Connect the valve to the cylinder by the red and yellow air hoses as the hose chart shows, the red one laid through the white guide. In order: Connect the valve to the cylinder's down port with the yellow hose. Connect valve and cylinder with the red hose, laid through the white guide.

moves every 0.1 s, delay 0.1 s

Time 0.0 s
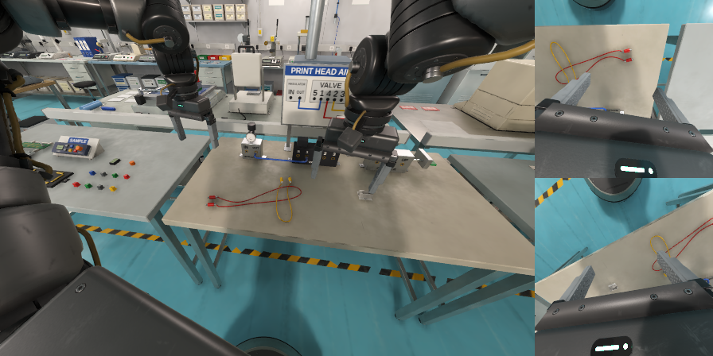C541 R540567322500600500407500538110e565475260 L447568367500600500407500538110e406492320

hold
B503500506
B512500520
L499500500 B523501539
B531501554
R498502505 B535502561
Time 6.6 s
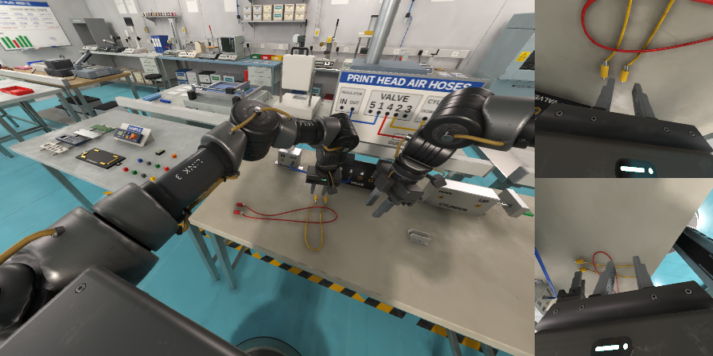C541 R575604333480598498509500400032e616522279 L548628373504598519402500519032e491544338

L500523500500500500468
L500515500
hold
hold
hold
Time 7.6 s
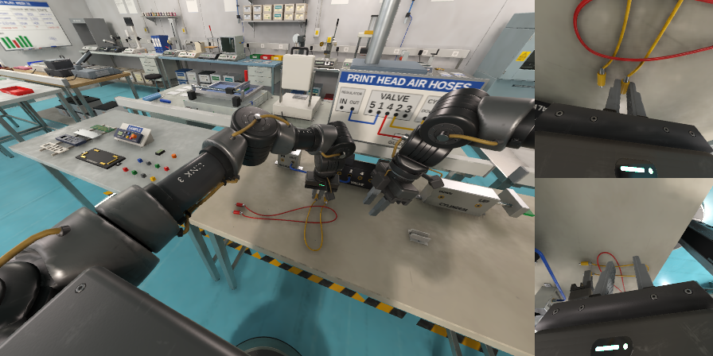C541 R573605337480598501492500400032e614524281 L547629371504598519402500521012e488545339

R480509539500546500500 L460472485500514500500e448470521
R478510542500550500500 L446483484500520500500
R479510544500552500500 L437490483499523500500
R480511542500552500500 L438492483499523500500
R481513540501552500500 L450494485499519501500
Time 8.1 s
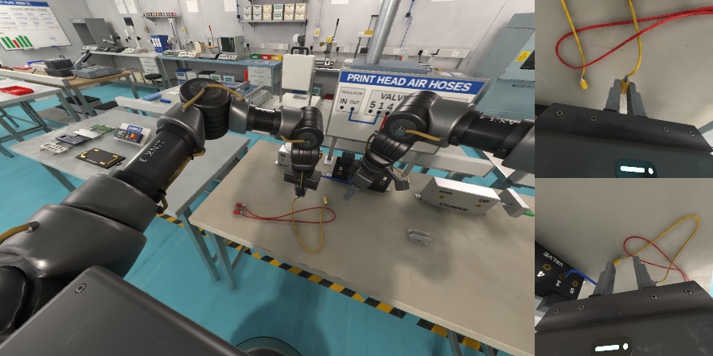C541 R564609356487598514423499436032e601533292 L524620363510598518413500549012e459535348

R483516537501553499500e450513523 L464495488499515501500
R487521531501550499500e452513519 L481497493
R491525524501545499500e456518516 L492499497500503500500
R494524515501536500500e467521512
R497519509500526500500e477517507
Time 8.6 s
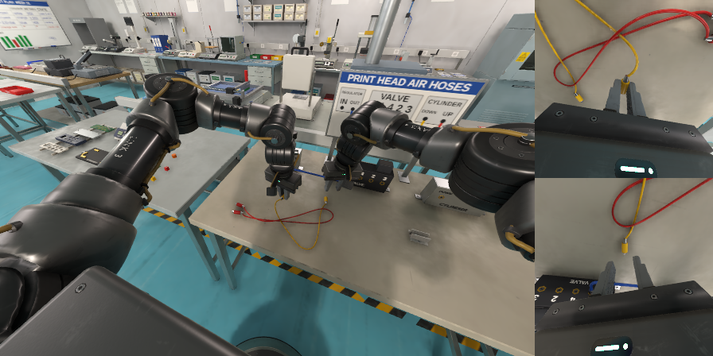C541 R558620369501598519400500507032e580541300 L514619360512598516420500560012e448534350

R500510504501513500500 L501500500
R500504501500505500500
hold
hold
hold
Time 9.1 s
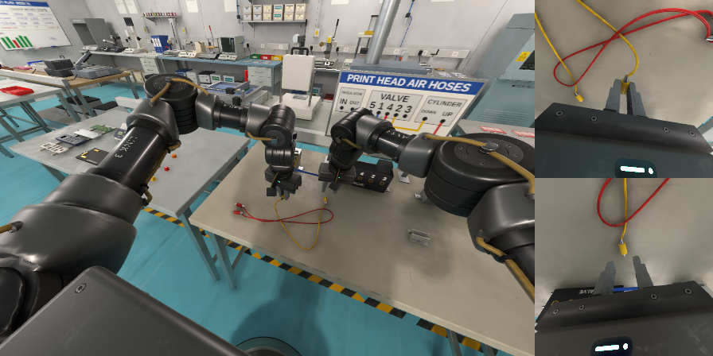C541 R557622371503598519402500519032e577544301 L514619360512598516420500560012e448534350

R500509500500501500500
R500518500
R499527500500501500500
R500528500
R500526500
R500521500500501500468
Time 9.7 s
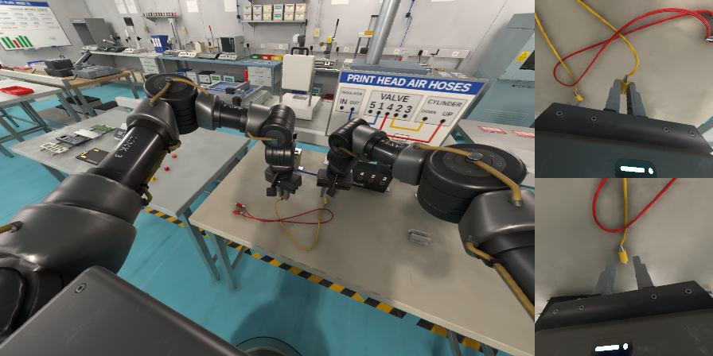C541 R557632370504598519402500520032e576551302 L514619360512598516420500560012e448534350

R499512500
hold
hold
hold
hold
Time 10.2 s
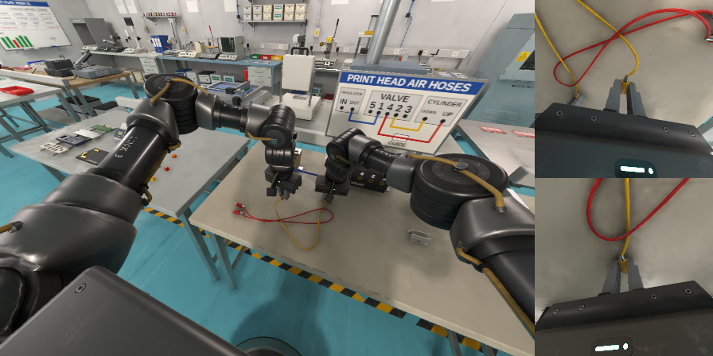C541 R557636371504598519402500521012e576553302 L514619360512598516420500560012e448534350

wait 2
R500489498 L500495507
R500477495 L500489516
R499462494501499500500 L501481528500499500500
R499454494e509466495 L501476534e503485496
R499448496500499500500e502458494 L502470536500498500500e507476493
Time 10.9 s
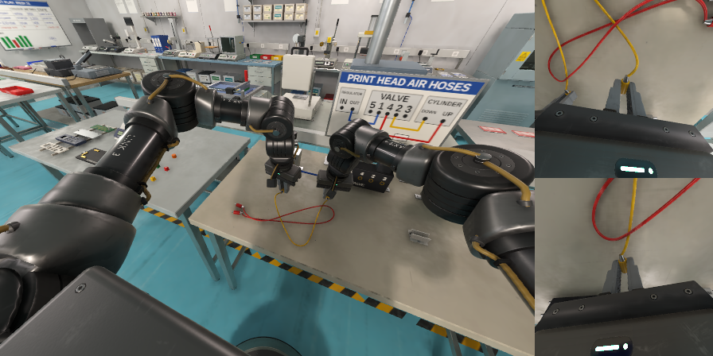C541 R557624369504598520402500520012e580545301 L514614369512598516419500559012e448531349

R500447498499498500500e495457494 L501466533e509470490
R499446499e492457492 L501460528
R500446500500498500500e489460492 L500458522501499500500
R500445501500498500500e486459490 L501454516500498500500e509470487
R500446501500498500500e484463490 L500454512e510468485
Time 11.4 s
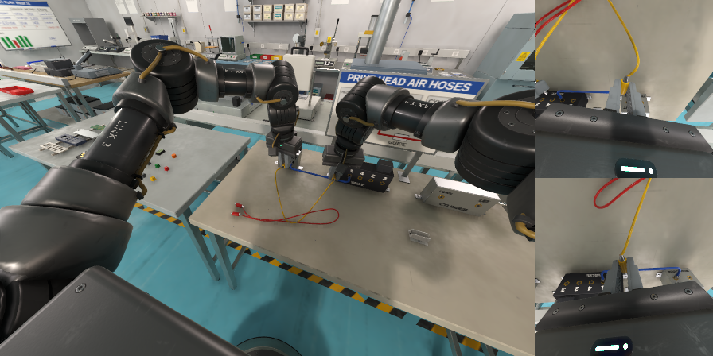C541 R557599369503598520401500517012e576525297 L515595382512598516418500557012e452518344

R500446500500498500500e481465489 L500453510500498500500e511470484
R500447500500498500500e478469489 L500454509e511472483
R500453501500498500500e478475491 L500460508e512474483
R500464501500498500500 L500470506501499500500
R500480500 L500484503
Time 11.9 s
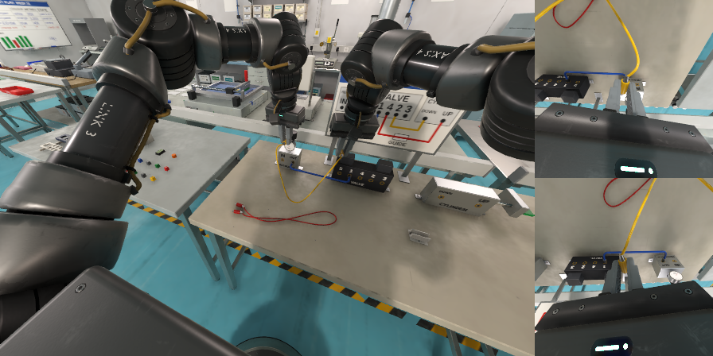C541 R557576369502598520401500514012e567511293 L515576386511598517417500556012e457505337

L500494502
R500499501
hold
hold
hold
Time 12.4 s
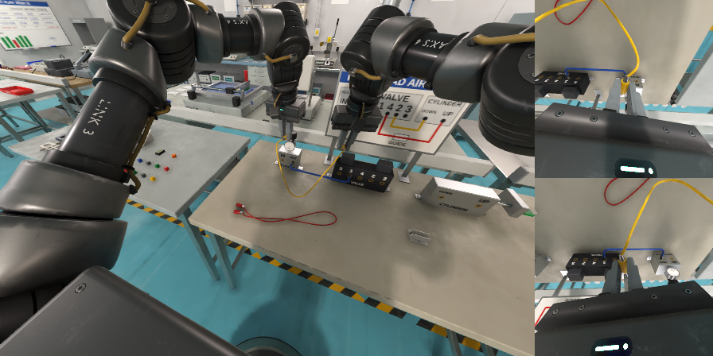C541 R557574369502598520401500513012e565511292 L515574386511598517417500555012e457504336

hold
R506503491 L505502493
R513506480500499500500 L511505484499501500500
R522508464500497500500e563481478 L520508471
R528510452500496500500e571481471 L528510461500502501500
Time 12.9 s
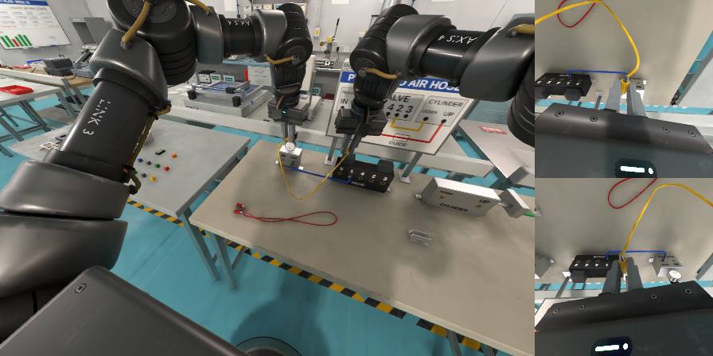C541 R561576363503598520401500512012e579507289 L518576381512598516417501556012e458504336

R531512443500495501500e573486466 L532512454
R532514441499495501500e570494465 L533513451500502500500
R532515441499495500500e563498463 L532515451499502499500
R531515442499495500500e556501463 L532514452
R531515443499495500500e551504461 L531514453500502500500
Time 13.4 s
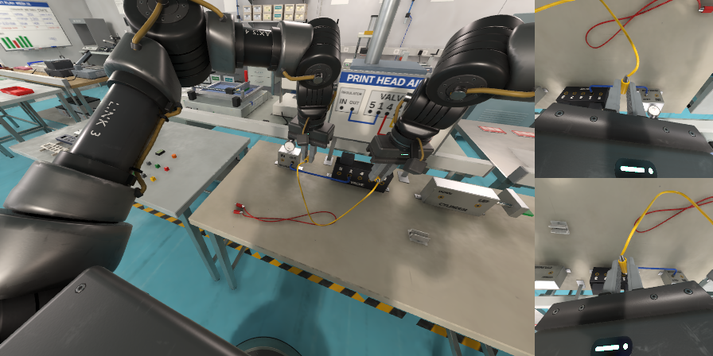C541 R576582337501598521400500505012e610504272 L533582360512598516419500558012e465505335

R530513444499496500500 L530513454500502500500
R525511454499497500500 L525510464
R518508466499497500500 L517507474
R509505483 L508503487
hold
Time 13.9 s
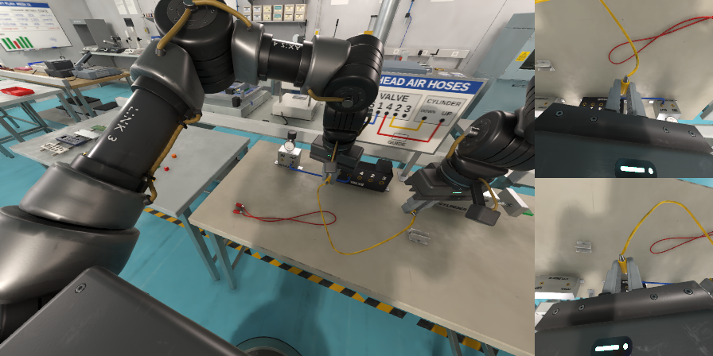C541 R586587318499598521400499499012e626506259 L544586344512598516420500559012e475507333

L499500501
R499500500 L499500501500501500500
hold
hold
hold
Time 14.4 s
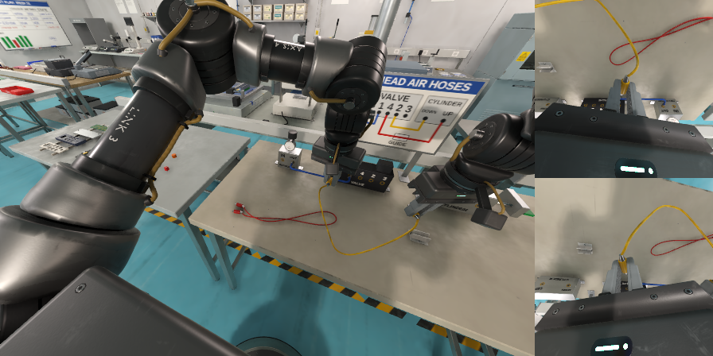C541 R586587317499598520400500499012e626506258 L544586344512598516420500560012e475507332

L500500500
B500500499
B500500492
B500500480
R501500499 B500500465
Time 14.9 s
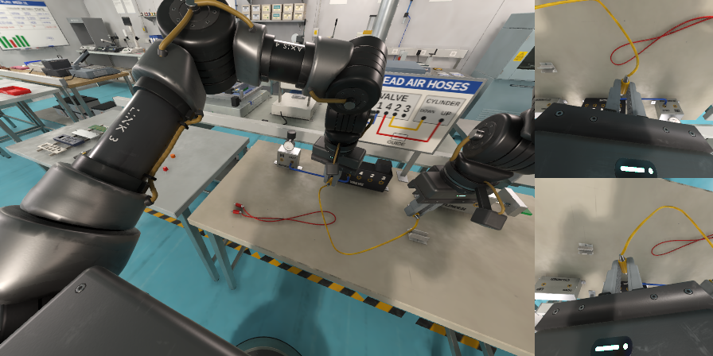C541 R587587317500598520400500499012e627506258 L544586344512598516420500560012e476507332

L502500499 B500500452
R502500498 B500500441
L502500499 B500500432
R501499499500501500500 B500500425
R501499499 B500500423
